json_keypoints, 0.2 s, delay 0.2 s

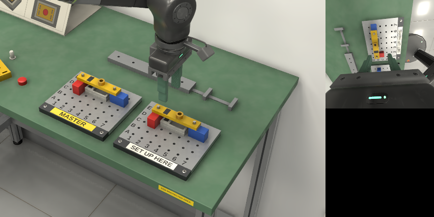R 618 -64 1046, 1 1 -100, -90 -44 -1, 46. Base. Camera 96 -817 1836, 41 61 -68, 84 -54 2
{"arm": {"points": [617.2, -64.7, 1165.7, 647.9, -49.3, 1046.0, 588.5, -78.4, 1045.4]}, "base": [0.0, 0.0, 0.000]}

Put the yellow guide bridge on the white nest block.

{"arm": {"points": [574.0, -60.4, 1203.3, 604.2, -45.0, 1083.6, 544.8, -74.1, 1083.1]}}
